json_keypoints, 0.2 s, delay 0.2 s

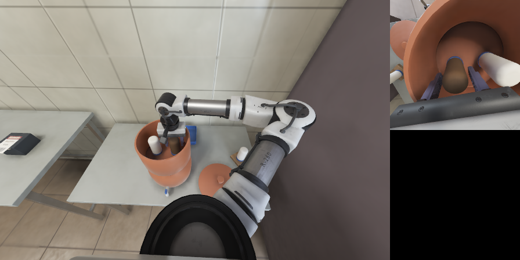R 608 113 286, 0 1 -100, -9 100 0, 60. Base. Head 2 48. Camera 249 3 783, 67 3 -74, 4 -100 0
{"arm": {"points": [607.2, 112.1, 406.1, 611.3, 72.7, 286.0, 603.9, 152.7, 286.3]}, "base": [0.0, 0.0, 0.000], "head": [0.038, 0.839]}

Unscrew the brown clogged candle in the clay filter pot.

{"arm": {"points": [606.5, 112.0, 406.3, 578.8, 84.4, 285.9, 635.8, 140.9, 286.6]}, "base": [-0.1, 0.0, 0.000]}
